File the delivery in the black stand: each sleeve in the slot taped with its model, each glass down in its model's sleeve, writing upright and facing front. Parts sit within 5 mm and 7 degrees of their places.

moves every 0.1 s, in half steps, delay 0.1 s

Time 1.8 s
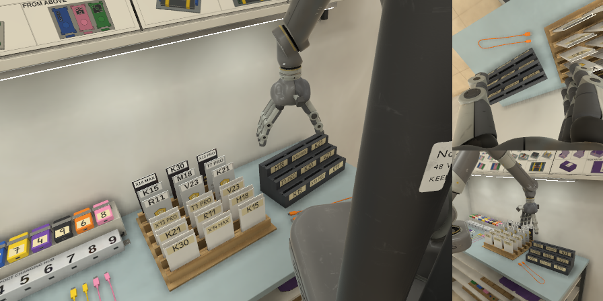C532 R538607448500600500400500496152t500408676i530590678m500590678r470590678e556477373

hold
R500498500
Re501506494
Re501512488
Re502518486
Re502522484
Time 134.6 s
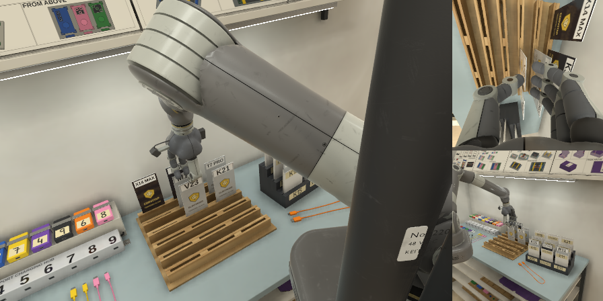C532 R456632435490598516450481585013t500481675i530517678m500517678r470517678e484519339

R500542500
R502522498
R502506498
R500500500
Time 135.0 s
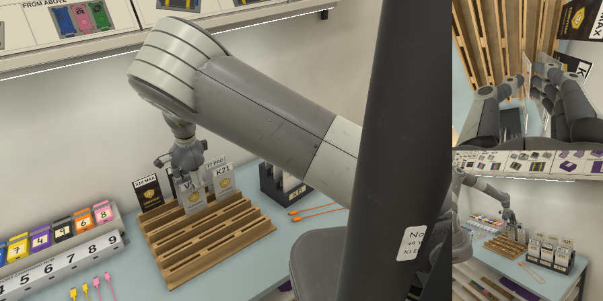C532 R456638435490598516450482585013t500481675i530517678m500517678r470517678e483521340

hold
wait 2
Rt500504501i500496501m500494500r500496501
hold
Rt500504500i500495500m500494499r500495500
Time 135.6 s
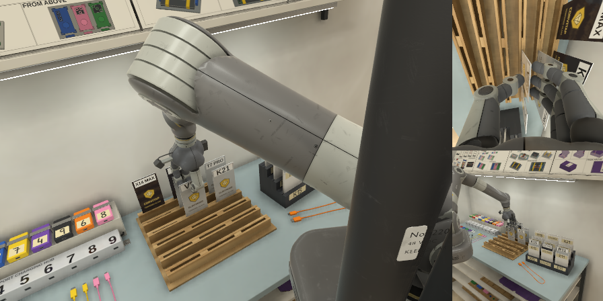C532 R456638435490598516450481585005t500484676i530514679m500512678r470514679e483521340

Rt500505500i500494500m500494500r500494500
Rt500505500i500494500m500495500r500494500
Rt500505500
R500490500t500504498i500498498m500497498r500498498
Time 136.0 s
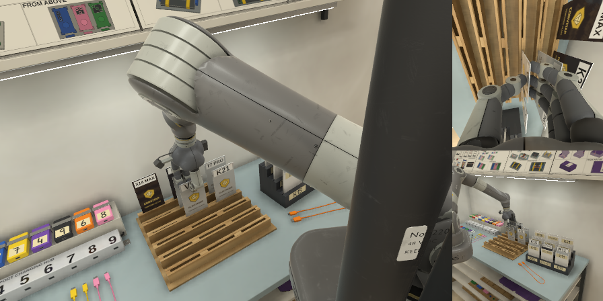C532 R456638435490598516450482585000t500487677i530509679m500509679r470509679e483521340

R500476500t500512494i500494497m500493497r500494497e501494488
R500458500t500520490i500490495m500489495r500490495
R502446498t500521489i500489495m500488495r500489495
R512438497t500521489i500488495m500487494r500488495
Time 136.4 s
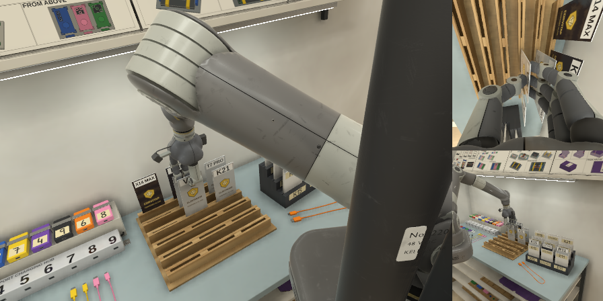C532 R456630434490598516450481584000t500489675i530508678m500508678r470508678e485518338

R529436489
R548434488
R566434490498498500500i500489495e542450483
R579436498
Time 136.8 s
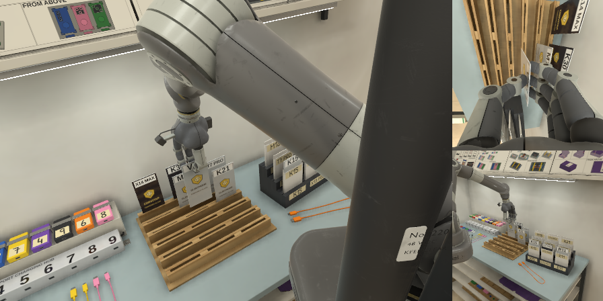C532 R468613432489598516449481584000t500489675i530508678m500508678r470508678e493507334

R586438506498498500500
R589442515
R592446523498498500500e549464514
R591450529e544470519
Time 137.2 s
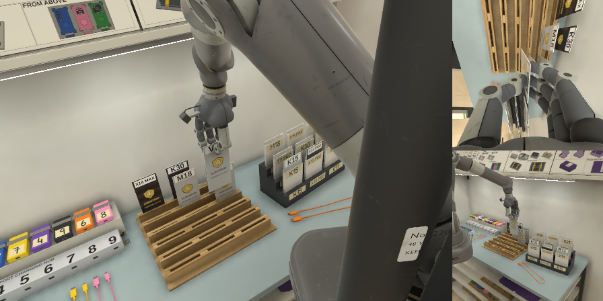C532 R485602435488598515448481583000t500489675i530508678m500508678r470508678e505496334

R590452535e543474523
R592456537500498500500e543478527
R594460542500498502500e541484531
R593462544e536490539
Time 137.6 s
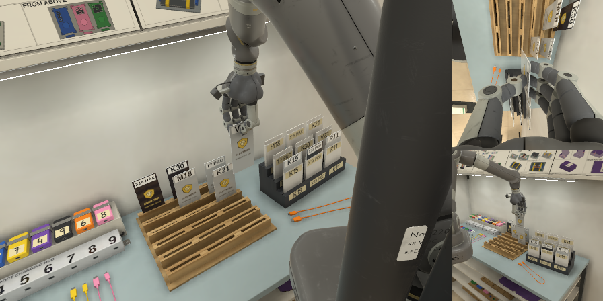C532 R506592443487598515448481583000t500489675i530508678m500508678r470508678e515491340

R591466547e531494542
R591474549500498502500e528500548
R592480552e524506553
R592484554e523510557
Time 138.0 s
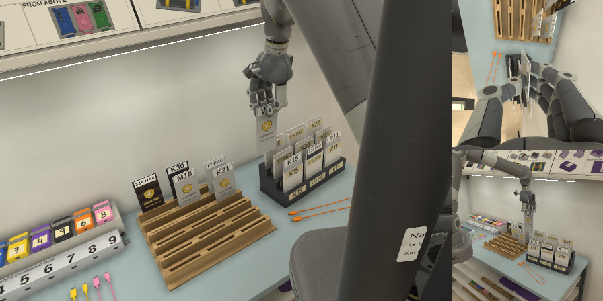C532 R529585456486598514447481582000t500489675i530508678m500508678r470508678e522490351

R592488556500500500500e525514561
R590492557502498502500e526518568
R589496559502498502500e528522570
R589498559e531528572
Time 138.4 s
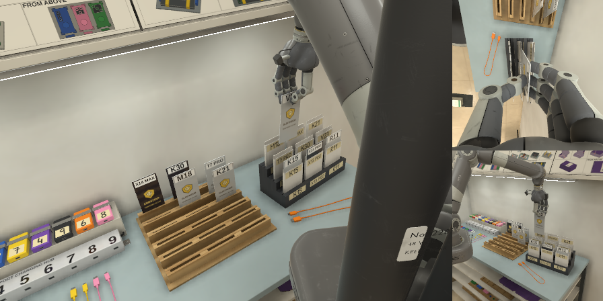C532 R549584469485598514446480582000t500489675i530508678m500508678r470508678e528495366

R589500561502500502500e535534573
R587504563502498502500e541538576
R587508563e547542576
R583510563
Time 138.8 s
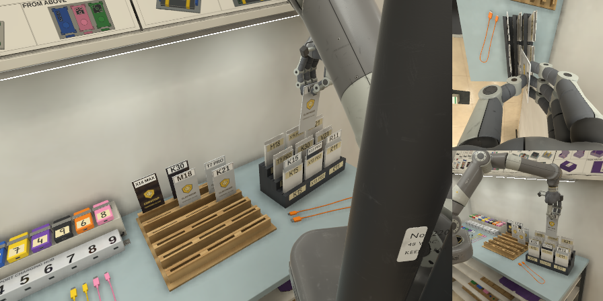C532 R569585483484598513445480581000t500489675i530508678m500508678r470508678e537503383

R573512561502498502500
R560516556500498502500
R547518546
R526512531
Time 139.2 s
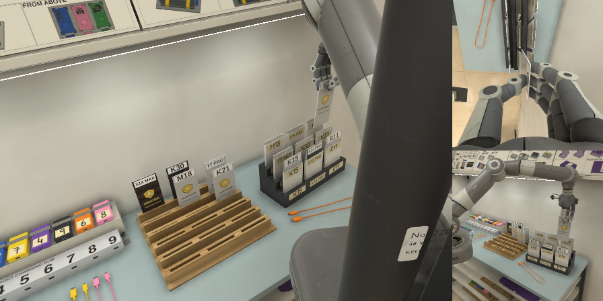C532 R580588493482598512444480581000t500489675i530508678m500508678r470508678e549514396

R508504513
hold
hold
hold
